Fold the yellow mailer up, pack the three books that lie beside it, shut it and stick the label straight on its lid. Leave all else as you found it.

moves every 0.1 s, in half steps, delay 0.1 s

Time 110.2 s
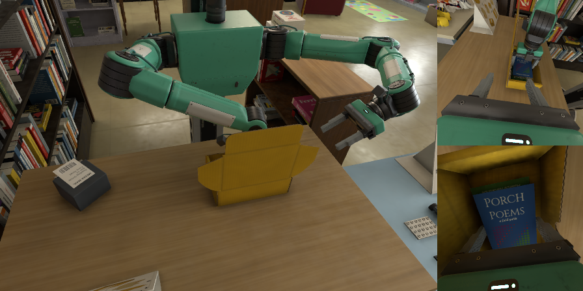C542 R529677408500600500475500597104e443586409 L583628402418553478475501597070e655606504

R496508502
hold
hold
R496502502500500500510
R496494502
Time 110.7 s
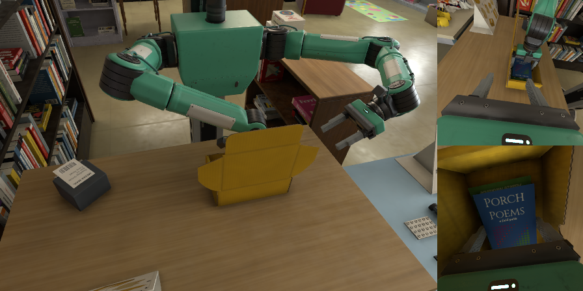C542 R529677408500600500475500597104e443586409 L583628402418553478475501597070e655606504

R496472502e498482505
R497448504
R496430506
R489424505501500497487
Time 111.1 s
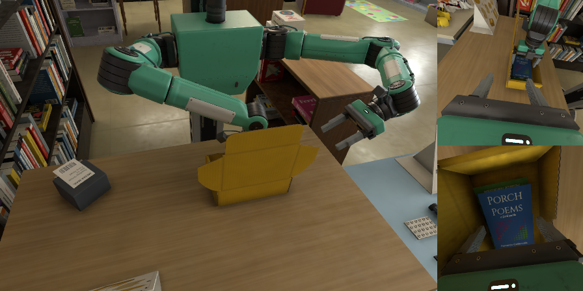C542 R528668409500600500475500597110e441580411 L583628402418553478475501597070e655606504

R460438495502500490500
R427458486505500482488
R409466482507500477500
R407468482508500474487e363520524
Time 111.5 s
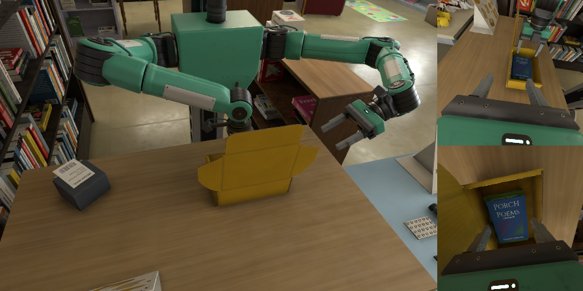C542 R518658407509600502475500597085e427578413 L583628402418553478475501597070e655606504

R410466483508500474500e367524533
R412466483507500477488e372532539
R412466483507500477500e382536546
R412466483507500477488
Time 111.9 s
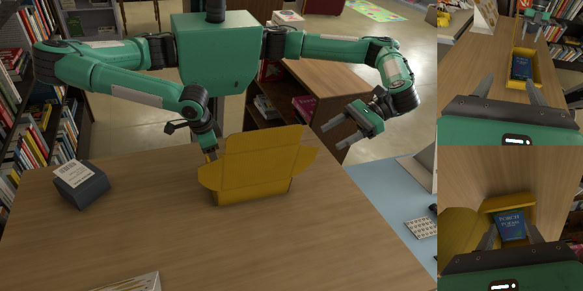C542 R499651403528596507475501597060e397583420 L583628402418553478475501597070e655606504

R417466480506500475500
R430470478508500474493
R458476473508498472500
R484480468509498467493
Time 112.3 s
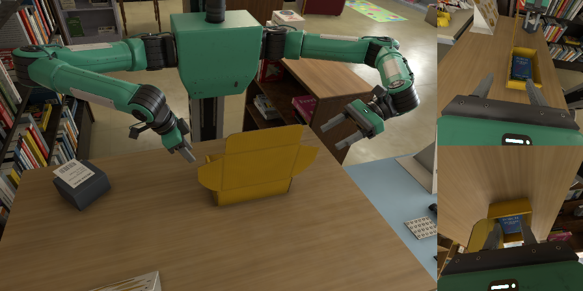C542 R482644399546588511475501597041e375592432 L583628402418553478475501597070e655606504

R498480463510500466500
R498480463509500467493
R496480464509500467500e489526505
R494480465509500467493
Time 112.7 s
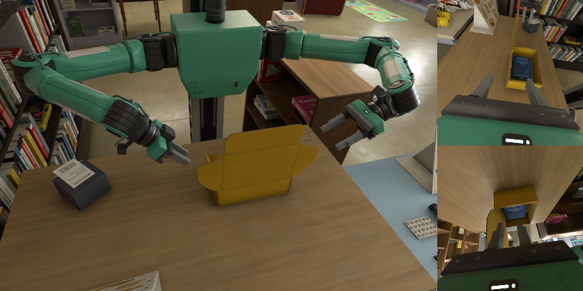C542 R481640390568571518474500597027e369601436 L583628402418553478475501597070e655606504

R493478463508500465500
R494480465509500467500
R497488479506502480500
hold
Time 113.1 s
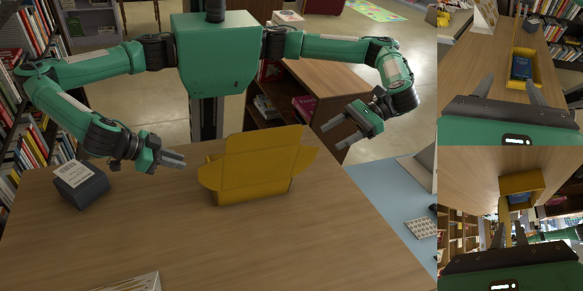C542 R480637383581554521475501597020e368606436 L583628402418553478475501597070e655606504

R502496504499500498500
hold
hold
R498500501
hold
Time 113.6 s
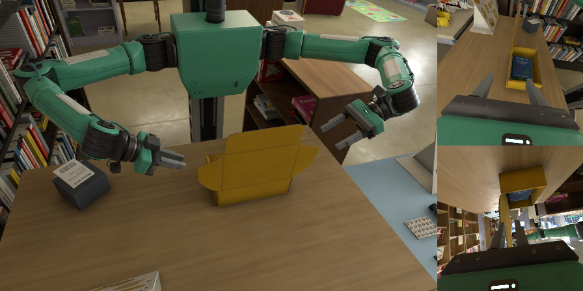C542 R480637383582553521475501597020e368607436 L583628402418553478475501597070e655606504

hold
L502498504
hold
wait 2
R515514475 L457502490502500499487
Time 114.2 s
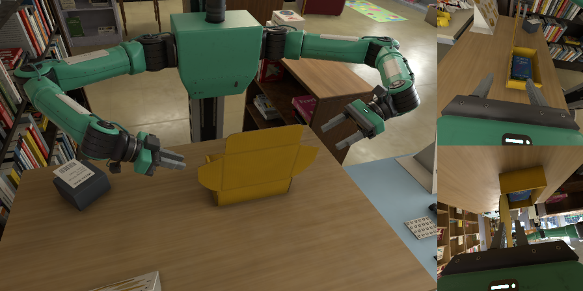C542 R480637383582553521475501597020e368607436 L583628402418553478475501597070e655606504

R529530449503500501500 L415506476502500499472
R535540434e561508446 L404510471503500501500e475496439
R538538440 L415510476501500502482e477494447
R552528475 L429508485500500500500e479496457
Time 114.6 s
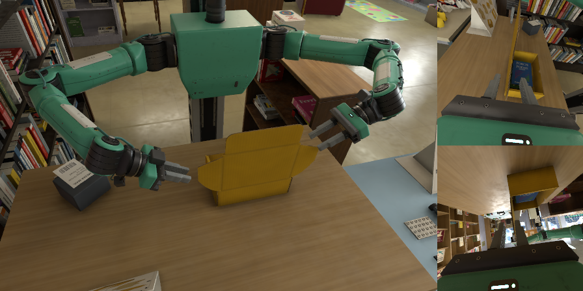C542 R485642373582553522475499597020e376609429 L569630398418553479475499597042e652606496

R563520507 L443510492500500500476e480496463
R545512514 L468506498e486500476
R516500510500502500516 L487498502e496502491
R503498525
